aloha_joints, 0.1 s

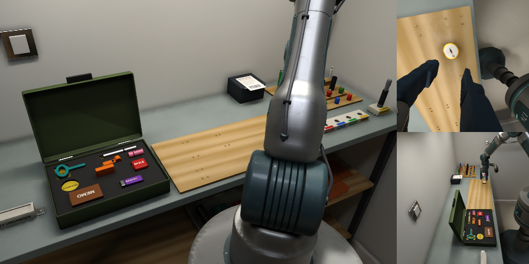R joints 42 40 100 -1 46 -104, 430 -364 950, -9 6 -99, -88 45 11, 50. Torso joints 244. Base. Camera -265 309 1572, 73 -37 -57, -44 -90 2
[0.731, 0.693, 1.741, -0.023, 0.810, -1.810, 0.56, 0.244, 0.000, 0.000, 0.000]

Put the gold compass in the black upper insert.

[0.774, 0.756, 1.676, -0.039, 0.807, -1.822, 0.56, 0.244, 0.000, 0.000, 0.000]
